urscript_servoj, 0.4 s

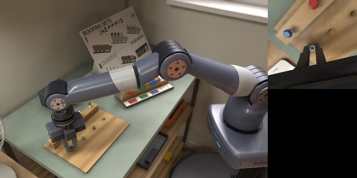R joints -8 72 26 0 82 70, 719 98 34, 0 0 -100, -88 -48 0, 17. Torso joints 455. Base. Camera 554 616 672, -8 -79 -61, -100 9 1
servoj([-0.1462, 1.2499, 0.4556, 0.0026, 1.4378, 1.2174])
rq_move(215)
set_torso([0.455])
set_base([0.000, 0.000, 0.0000])

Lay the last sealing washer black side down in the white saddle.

servoj([-0.1395, 1.1912, 0.4910, 0.0020, 1.4620, 1.2108])
rq_move(224)
